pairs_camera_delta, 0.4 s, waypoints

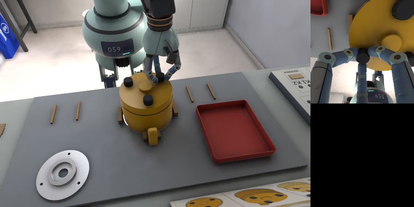R 16 -84 575, 3 68 74, -97 -16 19, 25, tips 0 -18 147, 17 11 147, -20 12 147. Base. Camera 518, -2 -67 -74

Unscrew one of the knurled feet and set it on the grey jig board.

position x=+0 y=+0 z=+1 rotation rx=-0.7 ry=-17.3 rz=-19.2 grip=-19 thumb thumb_x=+0 thumb_y=+4 thumb_z=-3 index index_x=-10 index_y=-6 index_z=-4 middle middle_x=+7 middle_y=-4 middle_z=-3 | base forward=+0 left=+0 turn_left=+0.0
